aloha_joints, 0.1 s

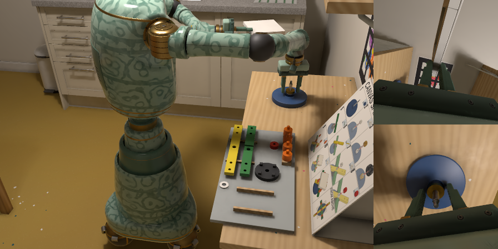R joints 99 36 -108 76 -110 88 -56, 571 -249 47, -1 0 -100, -94 34 1, 48. L joints 68 42 -90 125 -9 -75 -155, 539 73 175, 94 -35 -3, 3 0 100, 15. Torso joints 311. Base. Camera -225 -1453 870, 23 79 -57, 95 -31 -5
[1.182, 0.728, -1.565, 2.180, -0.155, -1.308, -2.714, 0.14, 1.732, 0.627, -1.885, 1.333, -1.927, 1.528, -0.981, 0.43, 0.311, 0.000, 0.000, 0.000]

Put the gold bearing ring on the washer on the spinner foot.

[1.181, 0.729, -1.566, 2.181, -0.158, -1.309, -2.714, 0.07, 1.768, 0.637, -1.886, 1.355, -1.923, 1.562, -0.988, 0.43, 0.311, 0.000, 0.000, 0.000]
